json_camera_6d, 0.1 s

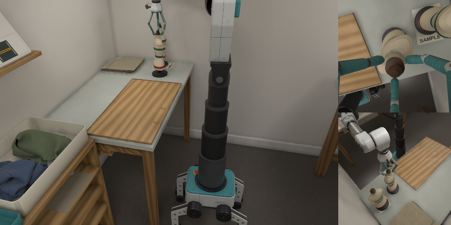R -79 -560 1845, 3 84 54, 89 -27 37, 43, tips 0 -28 200, 24 14 199, -24 14 200. Base. Camera 1652, -3 -84 -55
{"arm": {"position": [-0.079, -0.560, 1.845], "rotation": [-0.462, -0.472, 0.751, 0.886, -0.273, 0.373], "gripper": 0.043, "thumb": [0.000, -0.028, 0.200], "index": [0.024, 0.014, 0.199], "middle": [-0.024, 0.014, 0.200]}, "base": [0.000, 0.000, 0.000]}

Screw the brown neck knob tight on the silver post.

{"arm": {"position": [-0.079, -0.560, 1.845], "rotation": [-0.901, -0.217, 0.377, 0.434, -0.499, 0.750], "gripper": 0.043, "thumb": [0.000, -0.027, 0.200], "index": [0.024, 0.013, 0.199], "middle": [-0.025, 0.014, 0.200]}, "base": [0.000, 0.000, 0.000]}
